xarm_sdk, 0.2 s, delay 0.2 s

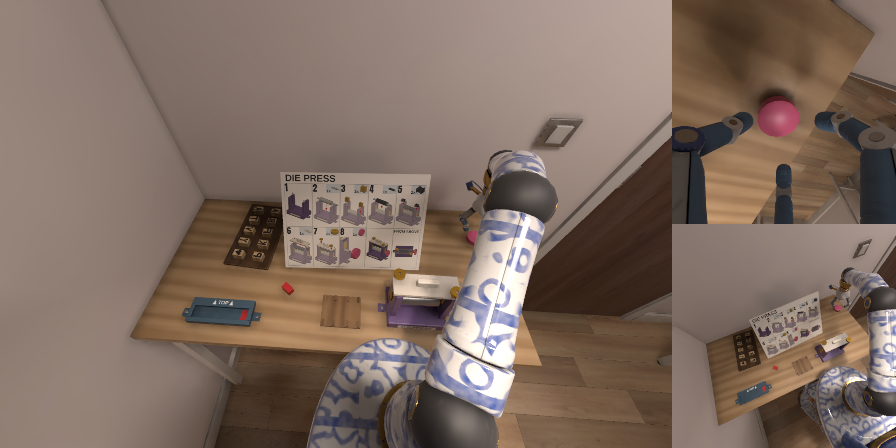R 604 -278 69, -2 -17 -99, -9 -98 17, 71, tips 0 -43 146, 38 22 146, -38 21 147. Base. Camera 17 156 743, 65 4 -76, 7 -100 0
arm.set_servo_cartesian([603.7, -278.3, 68.5, 170.4, 0.2, -5.2])
arm.set_gripper_position(423)
arm.move_thumb(0.0, -43.3, 146.2)
arm.move_index(37.6, 21.6, 146.5)
arm.move_middle(-37.7, 21.5, 146.8)
base.move(0.0, 0.0, 0.0)

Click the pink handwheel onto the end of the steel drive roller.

arm.set_servo_cartesian([603.6, -277.3, 26.7, 170.3, 0.0, -5.2])
arm.move_thumb(0.0, -43.5, 146.1)
arm.move_index(37.9, 21.5, 146.4)
arm.move_middle(-38.0, 21.5, 146.8)
